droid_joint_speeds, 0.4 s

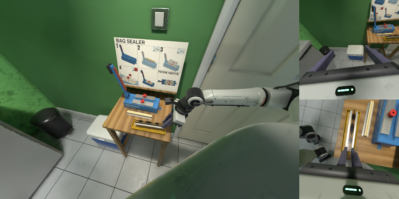R joints 38 77 -62 128 -113 57 -1, 370 -253 64, 23 28 -93, 79 -62 1, 17. L joints -18 48 65 125 -85 89 -22, 383 427 340, 76 -37 -54, -46 -89 -4, 128. Torso joints 351. Base. Head -28 46. Camera 142 -37 581, 62 -32 -72, -46 -89 0

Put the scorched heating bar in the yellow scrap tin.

[-0.03, -0.04, -0.01, 0.01, -0.06, -0.02, 0.06, 1.00, 0.00, 0.00, 0.00, 0.00, 0.00, 0.00, 0.00, 0.00, 0.000, 0.000, 0.000, 0.000, 0.00, 0.00]
